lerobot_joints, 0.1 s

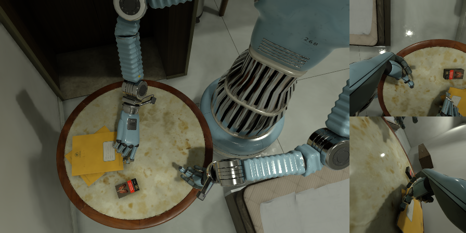R joints 60 70 -105 85 -63 -28 123, 569 -341 523, 28 -36 -89, 79 62 0, 38, tips 17 46 128, 16 132 128, 7 69 82, -9 63 71, -20 61 62. L joints 57 20 -46 76 57 -76 138, 550 -98 592, -3 -93 -36, -1 -36 93, 32, tips 16 -65 127, 25 -113 128, 7 -114 128, -11 -114 122, -27 -117 106. Torso joints 227. Camera 757 -65 1501, -38 -17 -91, -49 87 4
{"right_j1.pos": 59.9, "right_j2.pos": 70.2, "right_j3.pos": -104.6, "right_j4.pos": 84.5, "right_j5.pos": -62.8, "right_j6.pos": -27.9, "right_j7.pos": 123.4, "right_grip.pos": 35, "right_thumb_x.pos": 16.7, "right_thumb_y.pos": 46.4, "right_thumb_z.pos": 127.8, "right_index_x.pos": 15.9, "right_index_y.pos": 131.6, "right_index_z.pos": 127.7, "right_middle_x.pos": 6.8, "right_middle_y.pos": 69.4, "right_middle_z.pos": 81.9, "right_ring_x.pos": -9.0, "right_ring_y.pos": 62.8, "right_ring_z.pos": 71.4, "right_little_x.pos": -20.3, "right_little_y.pos": 60.9, "right_little_z.pos": 62.4, "left_j1.pos": 57.1, "left_j2.pos": 20.0, "left_j3.pos": -46.4, "left_j4.pos": 76.0, "left_j5.pos": 57.0, "left_j6.pos": -76.2, "left_j7.pos": 138.3, "left_grip.pos": 30, "left_thumb_x.pos": 16.4, "left_thumb_y.pos": -64.6, "left_thumb_z.pos": 127.0, "left_index_x.pos": 24.7, "left_index_y.pos": -113.2, "left_index_z.pos": 128.0, "left_middle_x.pos": 6.6, "left_middle_y.pos": -113.7, "left_middle_z.pos": 127.5, "left_ring_x.pos": -11.2, "left_ring_y.pos": -114.2, "left_ring_z.pos": 122.2, "left_little_x.pos": -27.3, "left_little_y.pos": -117.1, "left_little_z.pos": 105.8, "t1.pos": 226.8}

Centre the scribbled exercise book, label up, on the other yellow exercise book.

{"right_j1.pos": 59.9, "right_j2.pos": 70.4, "right_j3.pos": -104.2, "right_j4.pos": 84.1, "right_j5.pos": -63.4, "right_j6.pos": -27.3, "right_j7.pos": 124.0, "right_grip.pos": 34, "right_thumb_x.pos": 15.7, "right_thumb_y.pos": 46.5, "right_thumb_z.pos": 127.8, "right_index_x.pos": 16.5, "right_index_y.pos": 130.9, "right_index_z.pos": 127.2, "right_middle_x.pos": 6.9, "right_middle_y.pos": 69.1, "right_middle_z.pos": 81.2, "right_ring_x.pos": -9.7, "right_ring_y.pos": 62.9, "right_ring_z.pos": 71.5, "right_little_x.pos": -19.5, "right_little_y.pos": 61.0, "right_little_z.pos": 62.3, "left_j1.pos": 57.1, "left_j2.pos": 20.0, "left_j3.pos": -46.4, "left_j4.pos": 76.0, "left_j5.pos": 57.1, "left_j6.pos": -76.2, "left_j7.pos": 138.3, "left_grip.pos": 30, "left_thumb_x.pos": 16.5, "left_thumb_y.pos": -64.8, "left_thumb_z.pos": 126.6, "left_index_x.pos": 24.7, "left_index_y.pos": -113.1, "left_index_z.pos": 128.0, "left_middle_x.pos": 6.6, "left_middle_y.pos": -113.9, "left_middle_z.pos": 127.1, "left_ring_x.pos": -11.1, "left_ring_y.pos": -113.9, "left_ring_z.pos": 122.1, "left_little_x.pos": -27.9, "left_little_y.pos": -117.4, "left_little_z.pos": 105.8, "t1.pos": 226.8}
